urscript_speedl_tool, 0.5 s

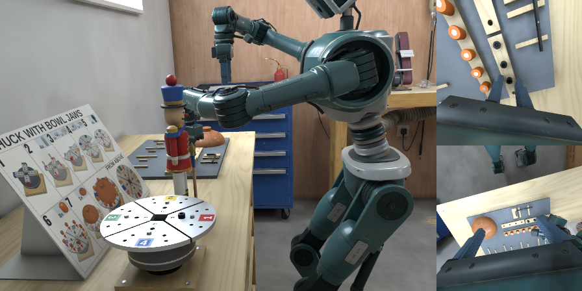R 22 120 1298, 0 100 0, -13 0 -99, 110. L -120 359 1160, -1 100 0, 80 1 -60, 25. Base. Camera 403, -1 26 97, 100 6 0

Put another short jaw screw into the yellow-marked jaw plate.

speedl(in_tool([0.000, 0.000, 0.000, 0.00, 0.00, 0.00]), a=5) # right
rq_move(0) # right
speedl(in_tool([0.000, 0.000, 0.000, 0.00, 0.00, 0.00]), a=5) # left
rq_move(250) # left
set_base([0.000, 0.000, 0.000])
